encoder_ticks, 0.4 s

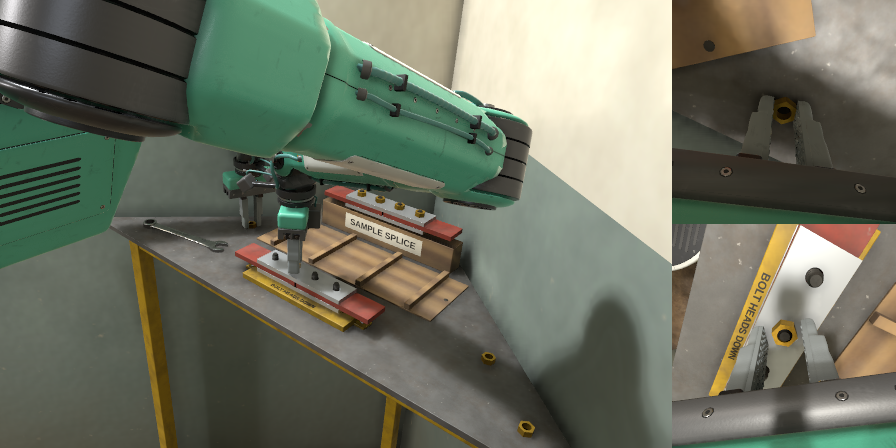R joints 68 13 -99 88 -112 76 -47, 522 27 911, 0 0 -100, 81 58 -1, 29. L joints 60 37 -86 74 -109 69 -74, 642 275 865, 0 -1 -100, -92 39 0, 18. Torso joints 813. Base. Camera -83 -532 1403, 71 55 -45, 63 -78 4
2818,2195,919,3045,776,2910,1518,29,2733,2473,1067,2885,805,2838,1207,18,813,0,0,2048

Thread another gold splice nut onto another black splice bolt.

2868,2184,853,3045,821,2862,920,29,2733,2473,1067,2885,805,2838,1207,14,813,0,0,2048
